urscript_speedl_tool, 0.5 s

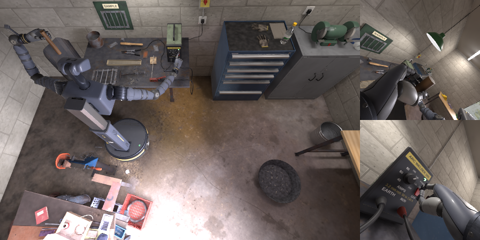R -26 1386 1317, 27 52 81, 16 -86 49, 0, tips 33 78 94, 28 108 122, 5 40 64, -10 38 59, -22 38 55. L -967 860 1047, 92 0 -40, -40 0 -92, 21, tips 16 -28 124, 21 -65 125, 3 -65 125, -13 -64 121, -27 -61 109. Base. Camera 2280, -1 91 41, 100 1 0

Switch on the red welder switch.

speedl(in_tool([-0.002, -0.005, -0.007, 0.00, 0.00, 0.00]), a=5) # right
rq_move(255) # right
set_thumb([0.000, 0.000, 0.000]) # right
set_index([0.000, 0.000, 0.000]) # right
set_middle([0.000, 0.000, 0.000]) # right
set_ring([0.000, 0.000, 0.000]) # right
set_little([0.000, 0.000, 0.000]) # right
speedl(in_tool([0.000, 0.000, 0.000, 0.00, 0.00, 0.00]), a=5) # left
rq_move(238) # left
set_thumb([-0.003, 0.000, 0.000]) # left
set_index([0.000, 0.000, 0.000]) # left
set_middle([0.000, 0.000, 0.000]) # left
set_ring([0.000, 0.000, 0.000]) # left
set_little([0.000, 0.000, 0.000]) # left
set_base([0.000, 0.000, 0.000])
